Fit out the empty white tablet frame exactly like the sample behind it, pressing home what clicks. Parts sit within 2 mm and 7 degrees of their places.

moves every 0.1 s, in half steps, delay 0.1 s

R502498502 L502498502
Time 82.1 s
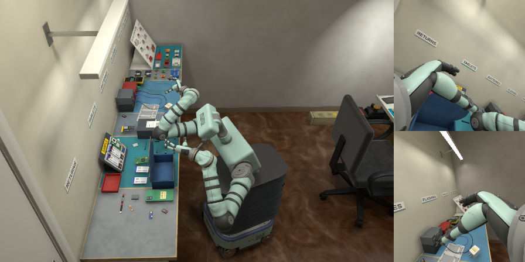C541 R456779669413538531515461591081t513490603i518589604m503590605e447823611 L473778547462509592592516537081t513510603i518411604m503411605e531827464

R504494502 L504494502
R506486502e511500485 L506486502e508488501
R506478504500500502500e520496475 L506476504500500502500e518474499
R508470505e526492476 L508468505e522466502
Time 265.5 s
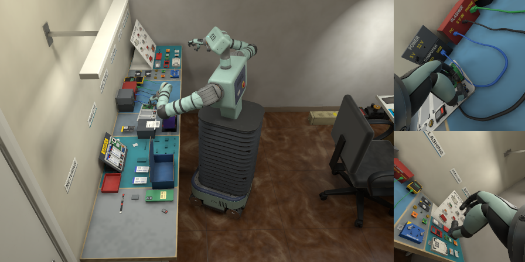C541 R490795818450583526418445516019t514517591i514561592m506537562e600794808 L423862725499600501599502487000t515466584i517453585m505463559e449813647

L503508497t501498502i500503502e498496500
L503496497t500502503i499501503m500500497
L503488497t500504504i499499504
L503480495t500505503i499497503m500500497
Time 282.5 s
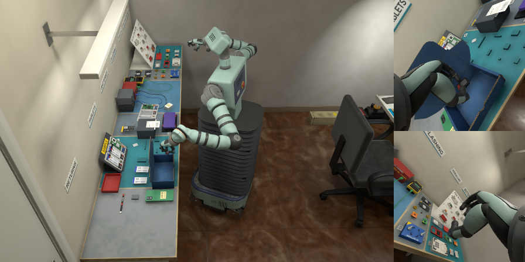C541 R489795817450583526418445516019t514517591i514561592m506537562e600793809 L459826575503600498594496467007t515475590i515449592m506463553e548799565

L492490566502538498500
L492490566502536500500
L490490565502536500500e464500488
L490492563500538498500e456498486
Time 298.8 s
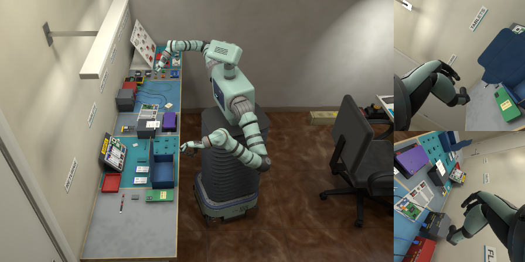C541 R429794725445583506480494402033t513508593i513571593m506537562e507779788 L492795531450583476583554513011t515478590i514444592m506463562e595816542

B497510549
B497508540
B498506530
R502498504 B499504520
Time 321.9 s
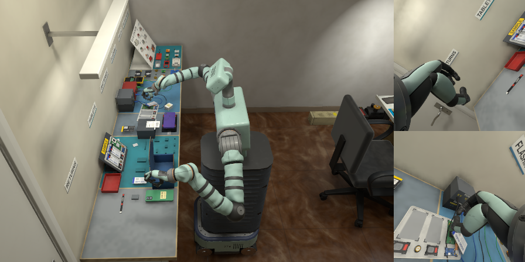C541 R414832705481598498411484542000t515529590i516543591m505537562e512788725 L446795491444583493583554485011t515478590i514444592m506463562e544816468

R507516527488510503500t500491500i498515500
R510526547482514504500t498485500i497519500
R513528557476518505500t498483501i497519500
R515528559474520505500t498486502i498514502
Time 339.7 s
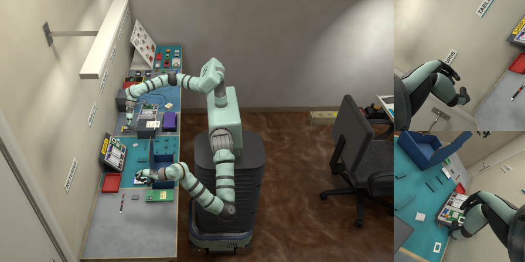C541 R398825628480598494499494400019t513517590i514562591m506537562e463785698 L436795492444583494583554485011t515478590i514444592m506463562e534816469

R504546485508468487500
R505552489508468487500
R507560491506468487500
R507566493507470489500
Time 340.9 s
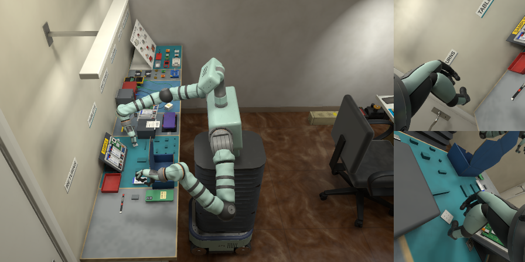C541 R400855624501600500545500411019t513517590i514562591m506537562e453798670 L436795492444583494583554485011t515478590i514444592m506463562e534816469

R502498502
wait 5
R502496504
hold
hold
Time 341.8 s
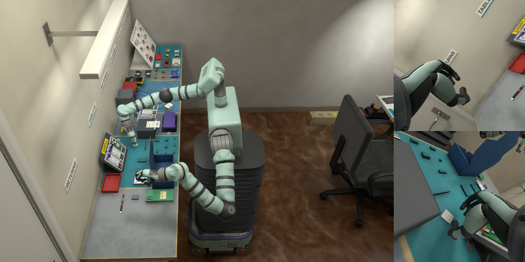C541 R400855624501600500545500410019t513517590i514562591m506537562e453798670 L436795492444583494583554485011t515478590i514444592m506463562e534816469

hold
R508508501500500502500
R512520500
R510524503
R506520503e501506494
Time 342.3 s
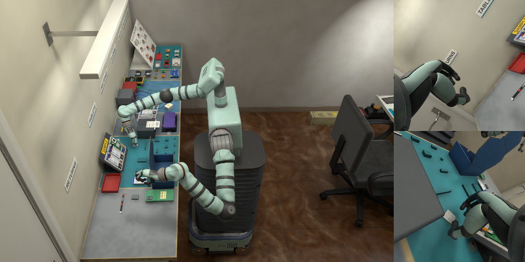C541 R402858624500600500545500410019t513517590i514562591m506537562e454800670 L436795492444583494583554485011t515478590i514444592m506463562e534816469

R504516503e499502492
R504512501
R504508501
R504504501
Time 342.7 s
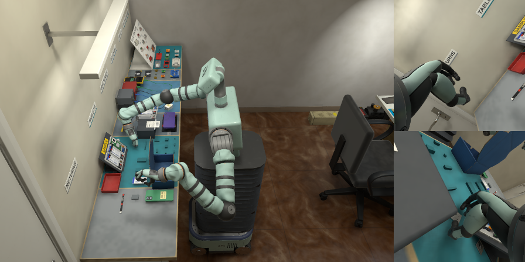C541 R402862624500600500545500410019t513517590i514562591m506537562e454801670 L436795492444583494583554485011t515478590i514444592m506463562e534816469

hold
R502498502
hold
hold
Rt500503500i500498500
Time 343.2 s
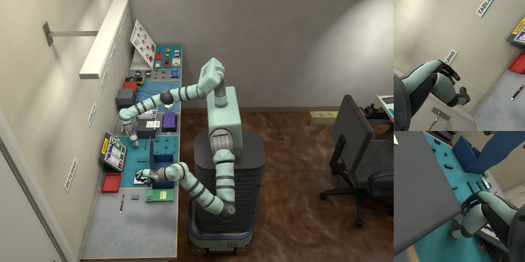C541 R402863624500600500545500410019t513517590i514562591m506537562e454801669 L436795492444583494583554485011t515478590i514444592m506463562e534816469

Rt501505500i501495500
hold
Ri501496500
Rt500502500i500496501
Ri500496501
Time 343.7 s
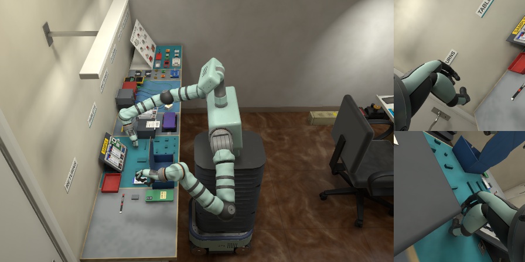C541 R402863624500600500545500410012t514522590i515556591m506537562e454801669 L436795492444583494583554485011t515478590i514444592m506463562e534816469

Rt500502500i500495500
R502498502t500500499i500499499
Rt500502498i500497498m500500498
Rt501504498i501496498m500500497
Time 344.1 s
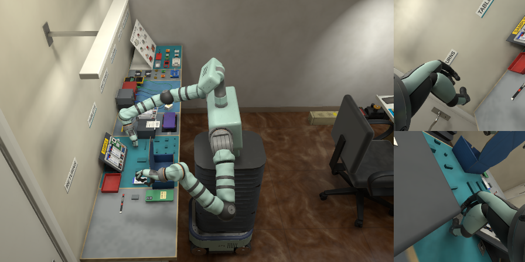C541 R402863624500600500545500410011t514522591i515554592m506537562e454801669 L436795492444583494583554485011t515478590i514444592m506463562e534816469

Rt501505498i501495498
R502492502m500500497
R504486501m500500497
R504480501
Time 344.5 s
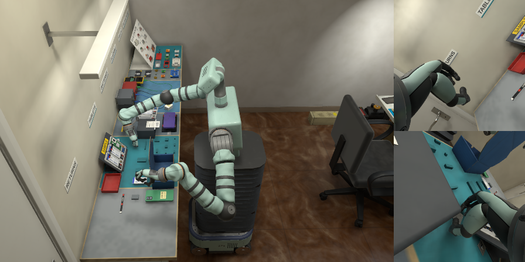C541 R402862624500600500545500410011t515523590i515555592m506537559e454801670 L436795492444583494583554485011t515478590i514444592m506463562e534816469

R502478502m500500497
R502478502
R502478502
R502476502t499504499m500500498
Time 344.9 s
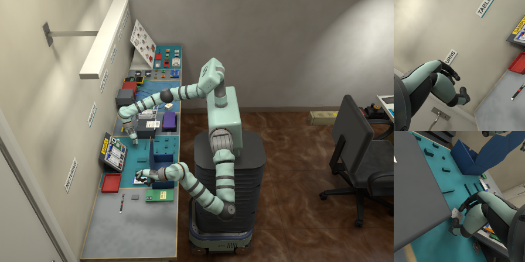C541 R402858624500600500545500410010t515523590i515555592m506537555e454799672 L436795492444583494583554485011t515478590i514444592m506463562e534816469

R502478502
R502486502
Rt500504498m500501499
hold
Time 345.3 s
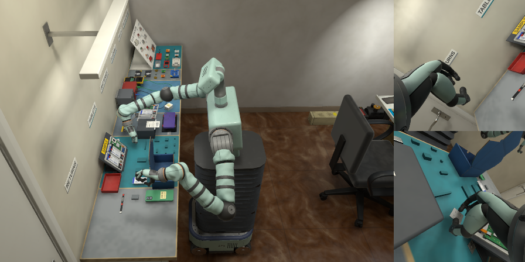C541 R402855624500600500545500410011t514522591i515554592m506537554e454798673 L436795492444583494583554485011t515478590i514444592m506463562e534816469

hold
R500476502498498500500
R498452502
R495434509500504500500
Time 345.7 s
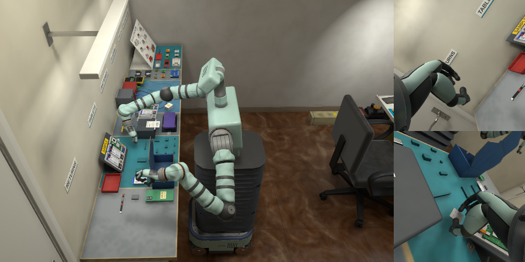C541 R402853624500600500545500411011t514523591i515554592m506538553e454797673 L436795492444583494583554485011t515478590i514444592m506463562e534816469

R492422517500512500500
R492424531498522498500
R494434545498530498500
R495446557498534498500e520470558
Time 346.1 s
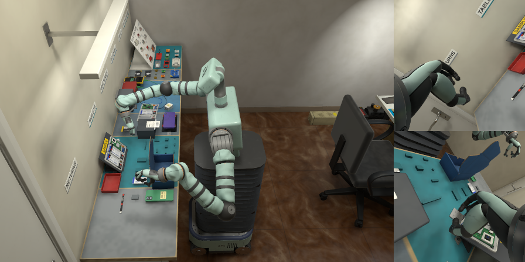C541 R400838628500600499537499407011t514523591i515554592m506538553e454790680 L436795492444583494583554485011t515478590i514444592m506463562e534816469

R498458561498536498500e524474557
R500470563498536498500e528482557
R502476564498536496500
R502480564498536496500
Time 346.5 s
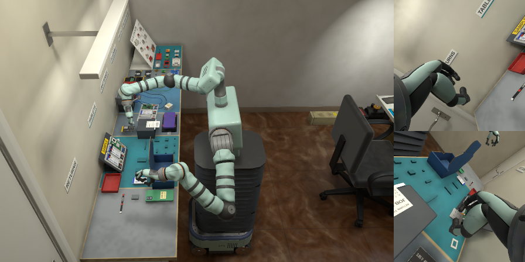C541 R399828642501600498507498400011t514523591i515554592m506538553e461784696 L436795493444583494583554485011t515478590i514444592m506463562e534816469

R505486566500536498500
R507490566500536498500
R509492565498536498500
R509494565498536498500
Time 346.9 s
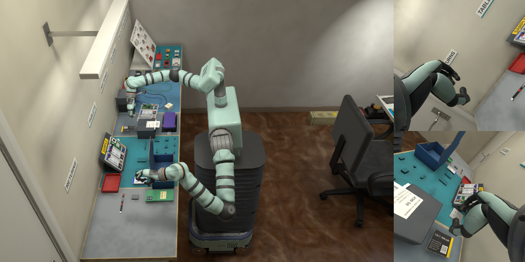C541 R400825657502600496478497402011t514523591i515554592m506538553e471781708 L436795493444583494583554485011t515478590i514444592m506463562e534816469

R509496565500534498500
R510498563500534498500
R510502563500536498500
R510504563500536498500
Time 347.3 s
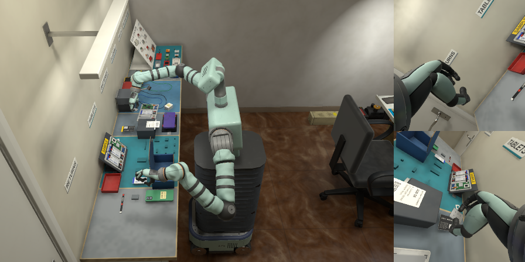C541 R401825669502600495456497410011t514523591i515554592m506538553e478780714 L436795493444583494583554485011t515478590i514444592m506463562e534816469

R512506563500536498500e538482525
R514508563500536498500e537480523
R514508563500536498500
R514512561500536498500
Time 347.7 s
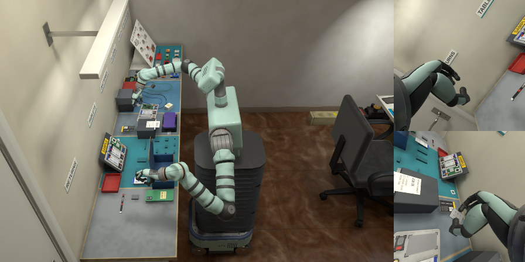C541 R404828685502600494430498429011t514523591i515554592m506538553e489775721 L436795493444583494583554485011t515478590i514444592m506463562e533816469

R514514561500536498500
R516518558500536498500
R518522558500536498500
R518524558500536498500
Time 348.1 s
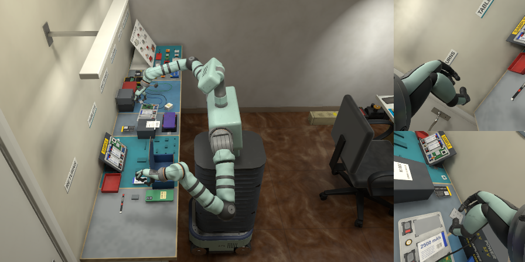C541 R407832699502600493413499451011t514523591i515554592m506538553e496772724 L436795493444583494583554485011t515478590i514444592m506463562e533816469

R515528556500536500500
R517534556500536498500
R517540554500536498500
R517548550500536500500
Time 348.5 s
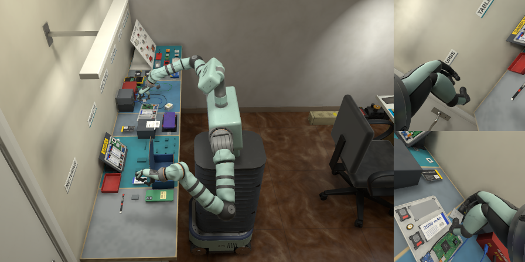C541 R410839712502600492403500477011t514523591i515554592m506538553e500772726 L436795493444583494583554485011t515478590i514444592m506463562e533816469

R518556548502534500500
R515558540502530498500
R512558529500524498500
R508542517500516500500
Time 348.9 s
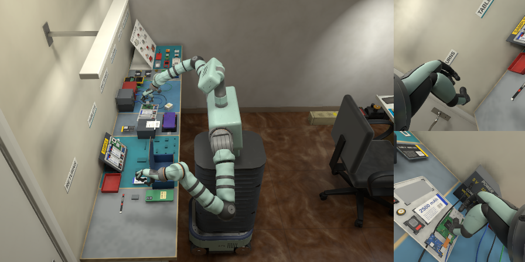C541 R413852721501600492400501501011t514523591i515554592m506538553e501775726 L436795493444583494583554485011t515478590i514444592m506463562e533816469

R505524509500508500500
R504512503500504500500
R504506501
R502502500502502500500
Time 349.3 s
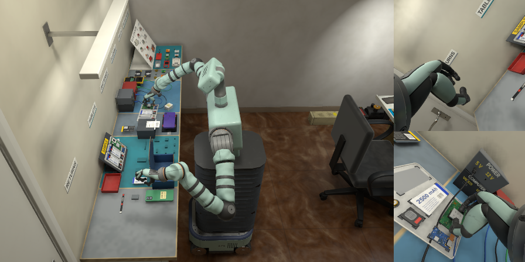C541 R414858723500600491400501507011t514523591i515554592m506538553e500777726 L436795493444583494583554485011t515478590i514444592m506463562e533816469

hold
hold
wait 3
R502496498
hold
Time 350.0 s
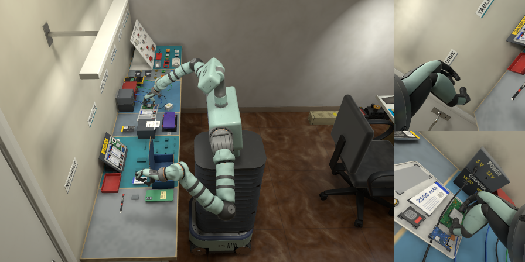C541 R414859723501600492400501508011t514523591i515554592m506538553e500777726 L436795493444583494583554485011t515478590i514444592m506463562e533816469

hold
hold
R500500500498502500500e492498497
R498504500496502502500
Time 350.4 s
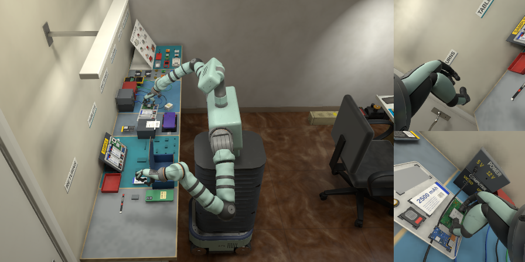C541 R414859723501600491400501509011t514523591i515554592m506538553e499777726 L436795493444583494583554485011t515478590i514444592m506463562e533816469

R498502498496500502500
R502502498
hold
R502498500
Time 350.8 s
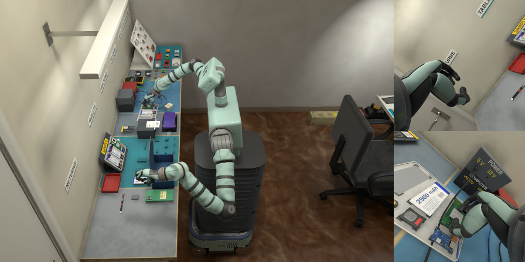C541 R413860723500599490400500509011t514523591i515554592m506538553e499778726 L436795493444583494583554485011t515478590i514444592m506463562e533816469

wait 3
R500498502
R500500502
R502500500
hold
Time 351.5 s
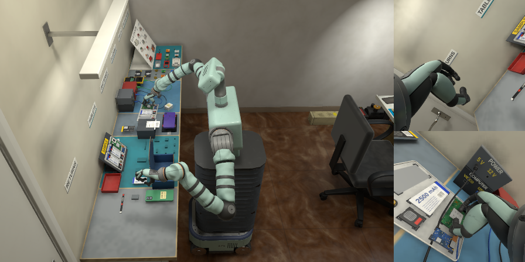C541 R413860723500599490400500509011t514523591i515554592m506538553e499778725 L436795493444583494583554485011t515478590i514444592m506463562e533816469

hold
R502498500t501503498i501496499
Rt500501500i500499500
Rt500499500i500501500
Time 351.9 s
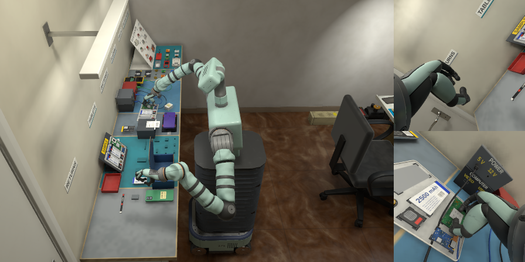C541 R413861723500599490400500509011t515523591i515555592m506538553e499778725 L436795493444583494583554485011t515478590i514444592m506463562e533816469

Rt499498500
Rt499497500i499503500
Ri499504500m500499503
R502492498t500499500m500499506
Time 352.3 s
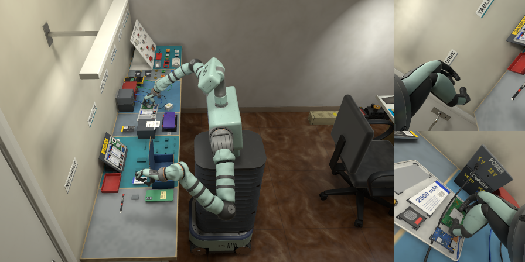C541 R413861723500599490400501509013t514521591i515556592m506538553e499778725 L436795493444583494583554485011t515478590i514444592m506463562e533816469

R502488498m500499506
R502488500m500500505
Rm500500504
R502494500
